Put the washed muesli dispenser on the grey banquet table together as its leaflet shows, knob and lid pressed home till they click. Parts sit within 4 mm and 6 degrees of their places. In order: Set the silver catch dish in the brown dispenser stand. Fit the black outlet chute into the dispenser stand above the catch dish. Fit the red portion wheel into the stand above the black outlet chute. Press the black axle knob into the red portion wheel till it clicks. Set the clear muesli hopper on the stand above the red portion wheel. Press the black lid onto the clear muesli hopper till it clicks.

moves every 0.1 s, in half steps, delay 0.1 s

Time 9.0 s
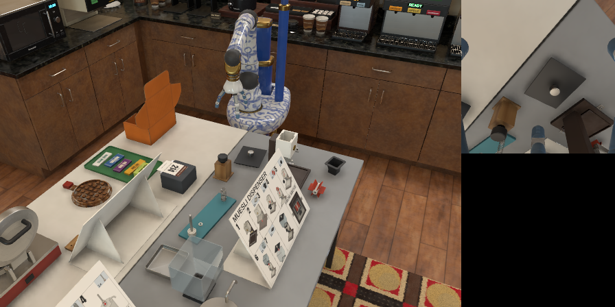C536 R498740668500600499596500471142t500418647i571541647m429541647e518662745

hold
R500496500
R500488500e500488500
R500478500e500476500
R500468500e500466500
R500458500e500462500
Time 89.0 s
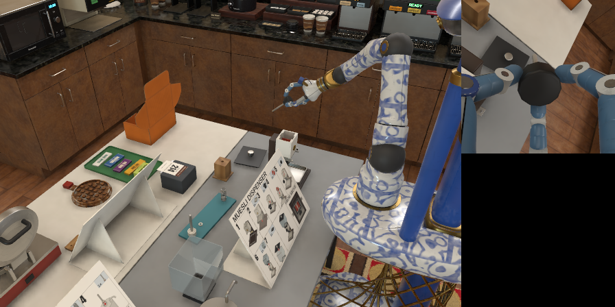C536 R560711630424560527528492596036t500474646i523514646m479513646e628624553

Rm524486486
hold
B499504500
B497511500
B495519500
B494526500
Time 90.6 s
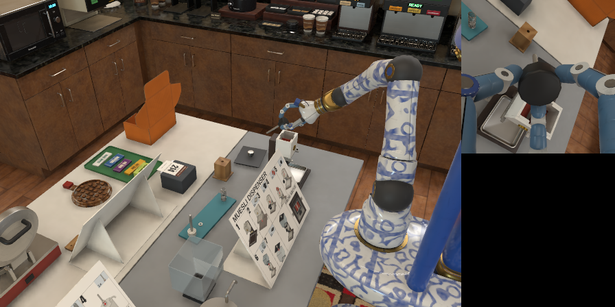C536 R550711582424560527528492596036t500474646i524514646m479513646e618624503

B493526500
B495519500
B497511500
hold
hold
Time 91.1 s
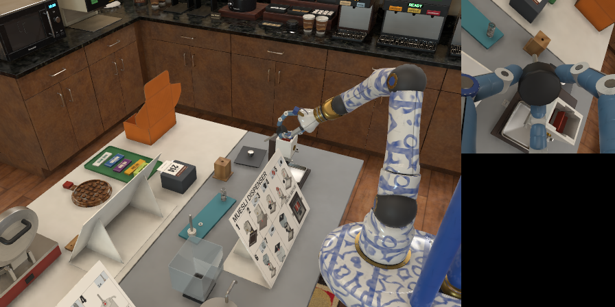C536 R547711571424560527528492596036t500474646i524514646m479513646e616624494

hold
hold
R517508496501502504500
R536518494502504509500
R553524494505504514500
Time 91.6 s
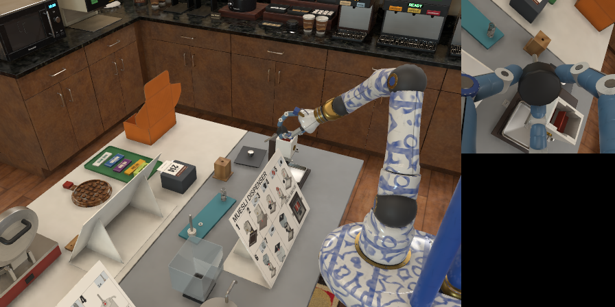C536 R550713570423558528529492595036t500474646i524514646m479513646e619625494

R564534493506506518500
R573542495508510525500
R577548498511510530500t500523489i474484486m525485485
R574550502511510531500t500522490i475485487m524486486
R568552506511510531500
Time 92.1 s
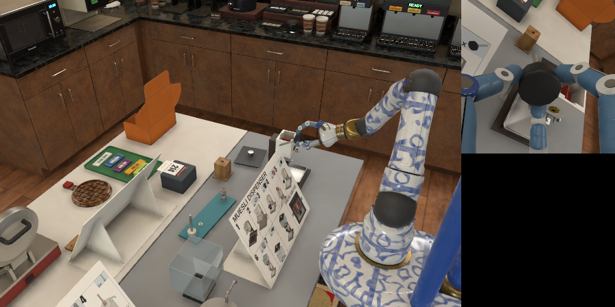C536 R567722570416540537537492593036t500474646i524514646m479513646e632632500

R565554512513510530500
R561556519513510530500
R558560524511508531500
R554564530509506531500
R545562536507506529500t500523489i474484486m525485485
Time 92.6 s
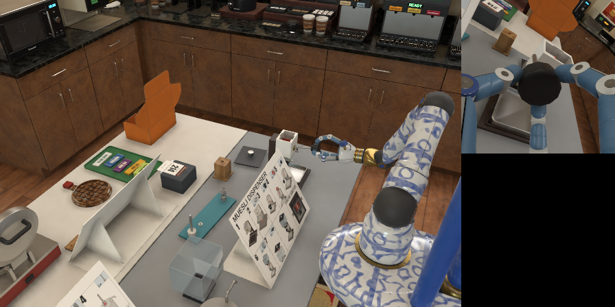C536 R586738575412507548547495588036t500474646i524514646m479513646e656664514

R536558538506504524500
R523548532504502517500t500526487i471483483m528483482
R514534526503502511500t500528485i468481480m531481479
R506518516t500527486i469481481m530482480
Rt500524488i472483484m527484483
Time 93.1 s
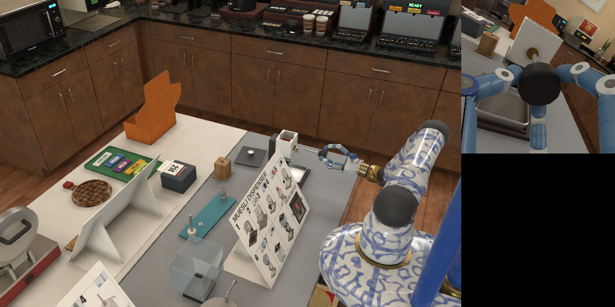C536 R594750583413489549549499587036t500474646i523515646m479513646e659684518

Rt500521490i475485487m524485486
Ri476485487
R498498501
R486500505
R475502510
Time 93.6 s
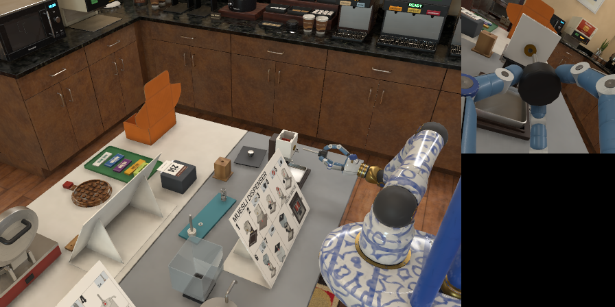C536 R594751584414489549550499587036t500474646i524515646m479513646e659685519

R472502512
R477502511
R488500505
hold
hold
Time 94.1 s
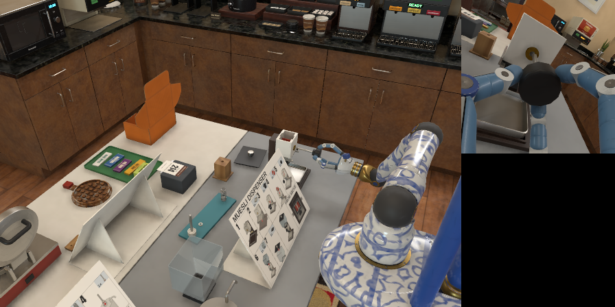C536 R588751587414489549550499587036t500474646i524515646m479513646e656687521

hold
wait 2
R498498501498500500500
R495498503499498498500
R493500502
R491500502
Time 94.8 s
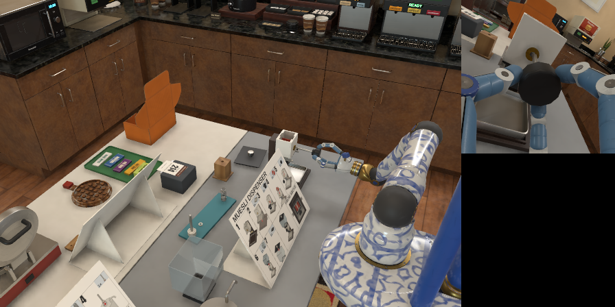C536 R587751587413490549549499587036t500474646i524515646m479513646e656686521

R491500504
R491500504
R491500504
R491498504
R491498504
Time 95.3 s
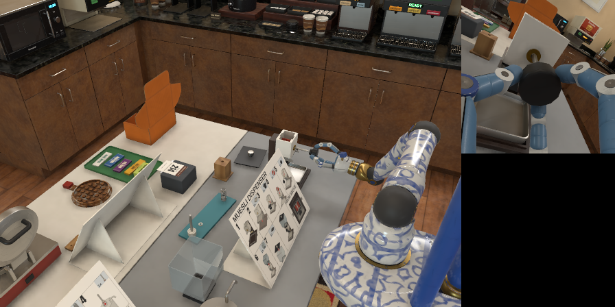C536 R585751588413490549549499587036t500474646i524515646m479513646e654686522

R491500504
R491500504
R490498506
R493498504
R495500503
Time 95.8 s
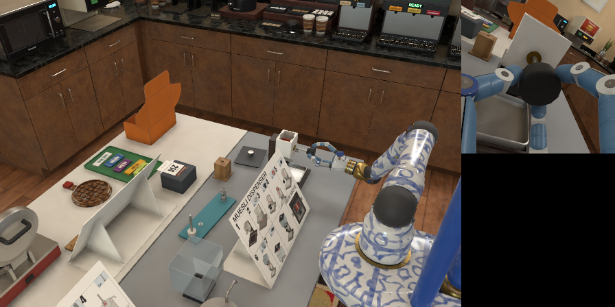C536 R582751589413490549549499587036t500474646i524515646m479513646e653687523

hold
hold
hold
R486498507
R472498514
R465500516e488508507
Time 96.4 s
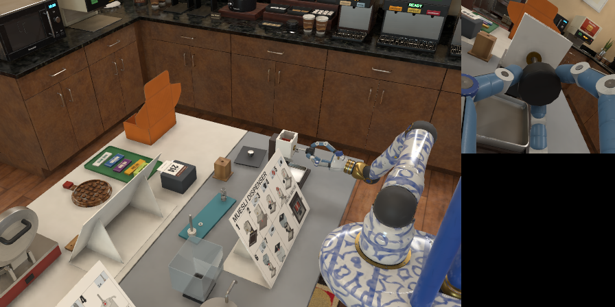C536 R580751591413490549549499587036t500474646i524515646m479513646e651687524

R465500516t499524488i472483484m527484483
R470500513t499527486i469482481m530482480
R474500512t499529484i466480478m533480477
R481498510
R486498507
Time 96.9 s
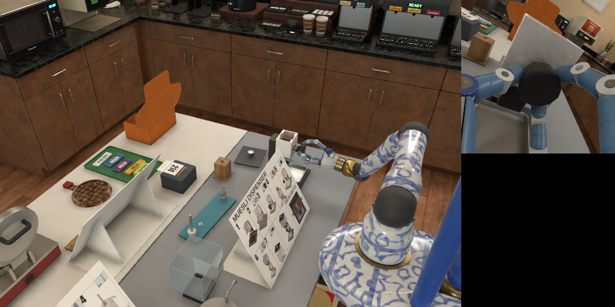C536 R571751595413490549549499587036t500474646i523515646m479513646e647690526

R488500505
R488500505
R485500509
R483500510
hold
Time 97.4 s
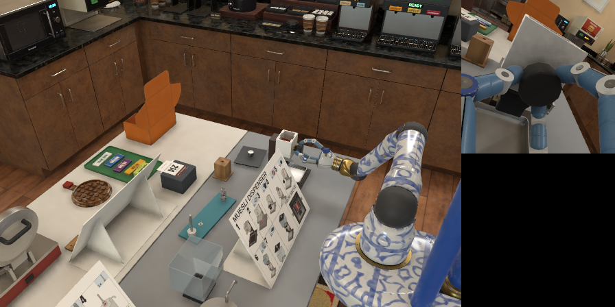C536 R570751595413490549549499587036t500474645i523515645m479513646e647690527

R485498509
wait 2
R490498506
R495498503
R500498500
R502498499
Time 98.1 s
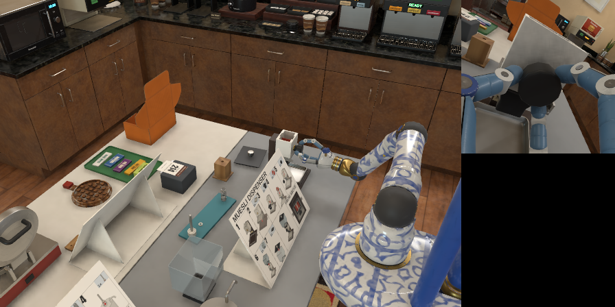C536 R570751595413490549549499587036t500474645i523515645m479513646e647690527

R502498499
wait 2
Rt500520492i476485487m524486486
Rt500500501i493495499m506496499
Rt500459503i534518504m464520504
Rt500427489i565536489m435537490
Rt500428483i561535488m430540482
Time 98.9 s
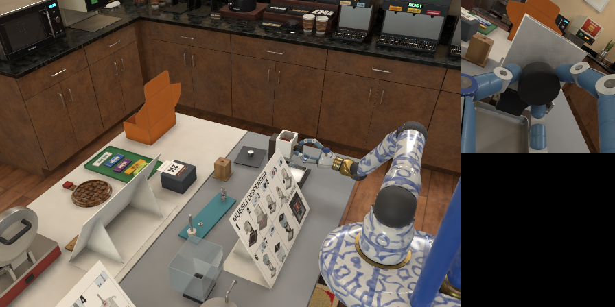C536 R571751595413490549549499587046t500467648i526516648m475514648e647689526

R500502500t500456481i545526479m453527478
Rt500481487i521513484m479513484
hold
Rt500493494m497502497
Rt500497497i502501498
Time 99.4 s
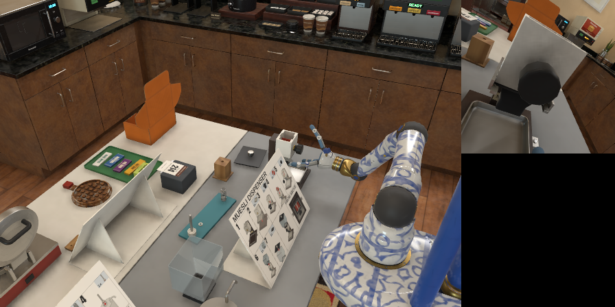C536 R571751595413490549549499587142t500393630i593554630m406555630e647690526

Rt500501500i499499501m501499501
R512496493t500507505i493496505m507496505
R530492485t500512509i489493508m512493508
R535484476501500496500t500511509i489493508m511494508
R530474468504500491500t500512510i490494508m510494508
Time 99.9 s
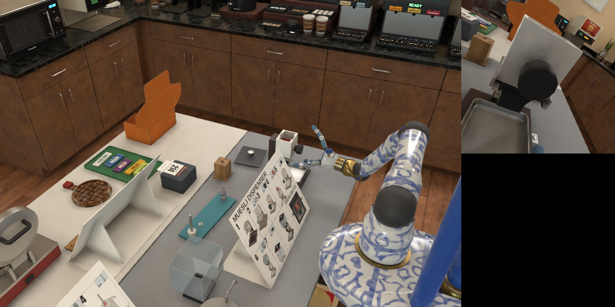C536 R574751593413491549549499587142t500397632i589552634m410552633e649688525

R519460457510498484500t500504502i496497502m505497503
R507444446514498477500t500501500i500500501m501499501
R492436438517496473500t500503502i498499502m503498502
R481434434517494471500t500510506i487493507m513493507
R472438438518492469500t500499500i498499501m500501500
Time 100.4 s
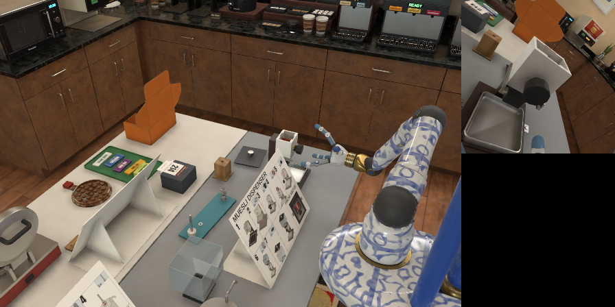C536 R578739580413501548548482586142t500406639i582547639m419547639e653667517

R465442440518490469500t500501500i499500500m500500501
R460446443518486469500t500498499i504502498
R457450446518486469500
R455456448517484471500e453424449
R455460450517484471500e451432447
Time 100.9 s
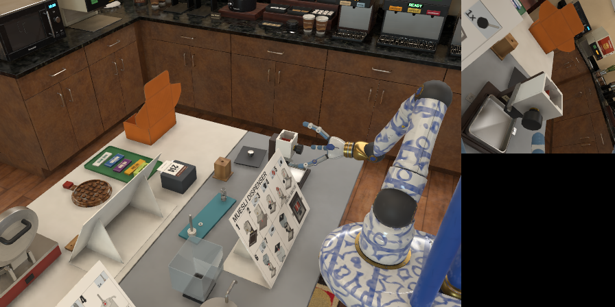C536 R568724564412520543531456584142t500409641i578545642m421545642e642640504

R456462452515484473500
R452466453515482473500
R451470455517480473500
R451470457516480475500
R451472457516478475500
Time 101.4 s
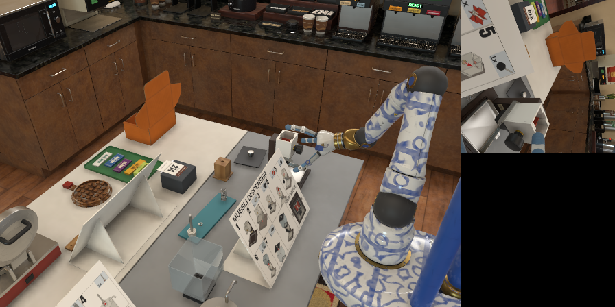C536 R554714549414539532500437577142t500409641i578545642m422545642e624621486

R450476459516478475500
R452478461516478477500
R450480459516478477500
R450482459518478478500
R450482461518476478500
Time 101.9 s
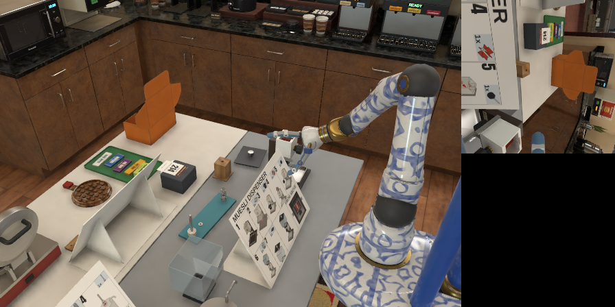C536 R542709538418553523473429565142t500409641i578545642m422545642e614615474

R451484463515476479500
R452486461515476479500
R452488461517474480500
R450490461517474480500
R451492463517476481500
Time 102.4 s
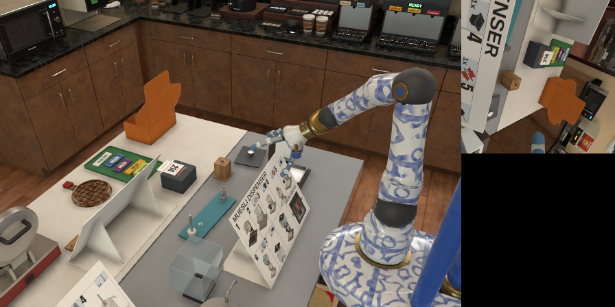C536 R528705527426566515445429543142t500409641i578545642m422545642e607613463

R452494461515474481500
R452496461515474481500
R452496461515474481500
R452498461515474481500
R452500460515474481500
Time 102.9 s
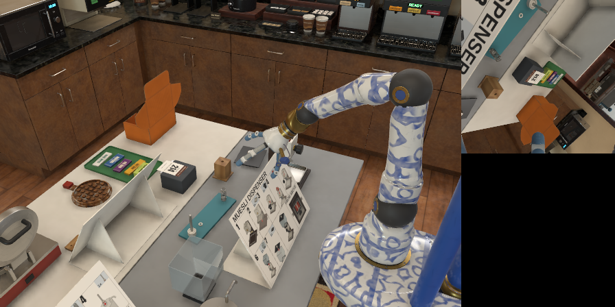C536 R515704516437577509425436516142t500409641i578545642m422545642e604613463

R452502460515472481500
R454504460515472481500
R454506460515472481500
R455508458514472483500
R455510456513472482500e464514530
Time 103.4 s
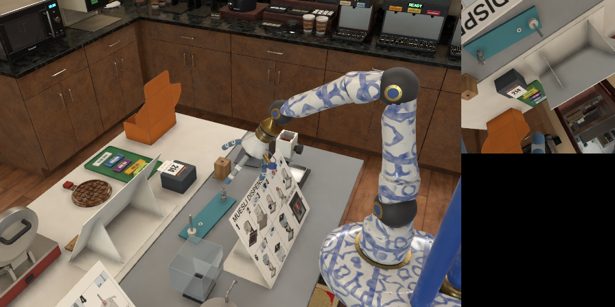C536 R502705505450587506414451487142t500409641i578545642m422545642e598615469

R455512456513472482500e457516531
R455514456513472482500e453520525
R456516452511470482500
R457518450511470482500
R458522451511470482500
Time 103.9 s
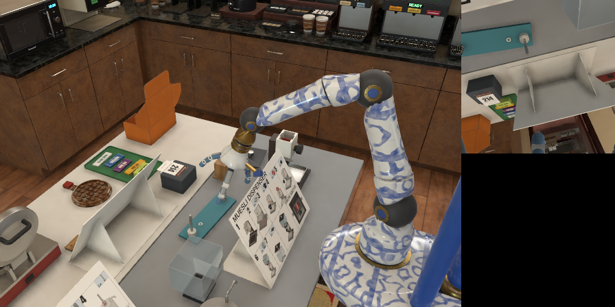C536 R490709493465594505415470458142t500409641i578545642m422545642e586620476

R459526449509470482500
R459528447507470481500
R462532443506470483500
R463536442504470483500
R466540438502470484500
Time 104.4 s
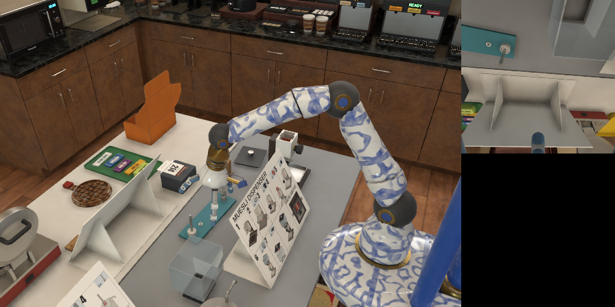C536 R478717476483598504429491430142t500409641i578545642m422545642e563632479

R468546437502470484500
R474548436501470486500
R480548438499472487500
R486542447496478491500
R490534458496484493500
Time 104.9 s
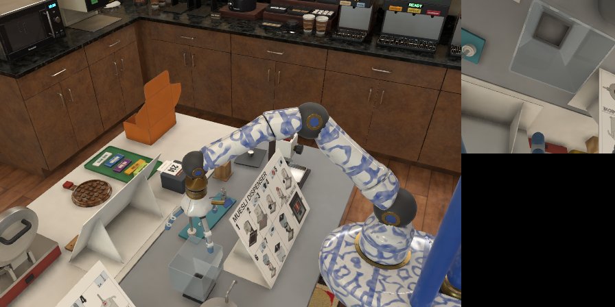C536 R471729461496600502448500414142t500409641i578545642m422545642e550643475

R496520474497490495500
hold
hold
R500500500
Rt500501501m501499501
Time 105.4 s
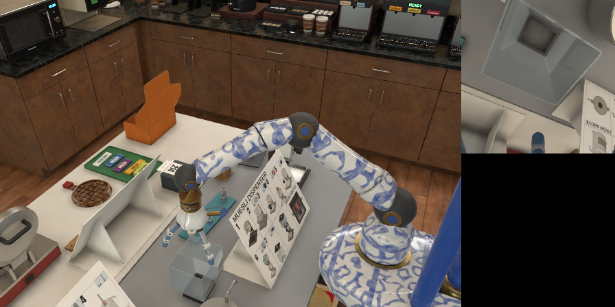C536 R470734455500600500455500410142t500409641i578545642m422545642e545648473

R498514500t500502501i498499501m504498502
R494534501500498502500t500501501i501501500m501499501
R492552500i499500501
R496562501
R498558501
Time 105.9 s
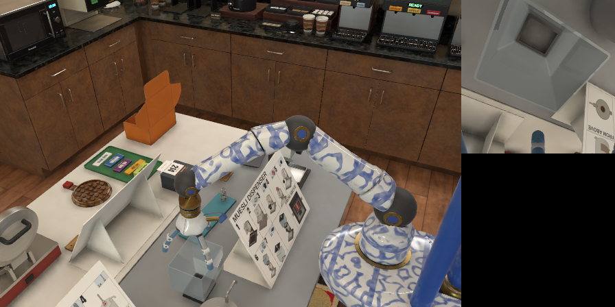C536 R469741454500600500456500410142t500411642i578545642m423544643e543651474

R500546500
R500526500
R500508500
R500500500
hold
